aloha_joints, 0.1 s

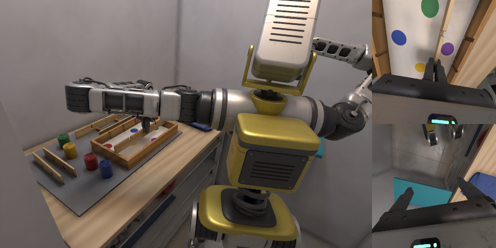R joints 127 46 -92 121 -55 97 -103, 308 -147 302, 0 0 -100, 0 100 0, 110. L joints 75 102 -87 126 -95 78 -1, 276 418 76, 1 0 -100, -44 -90 0, 5. Torso joints 377. Base. Camera -481 190 582, 86 5 -51, 10 -99 7
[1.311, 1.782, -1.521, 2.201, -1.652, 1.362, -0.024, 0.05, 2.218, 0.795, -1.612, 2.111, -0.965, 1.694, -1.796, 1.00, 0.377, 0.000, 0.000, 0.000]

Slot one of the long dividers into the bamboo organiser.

[1.278, 1.767, -1.555, 2.188, -1.688, 1.306, -0.015, 0.00, 2.218, 0.795, -1.613, 2.112, -0.965, 1.693, -1.796, 1.00, 0.377, 0.000, 0.000, 0.000]
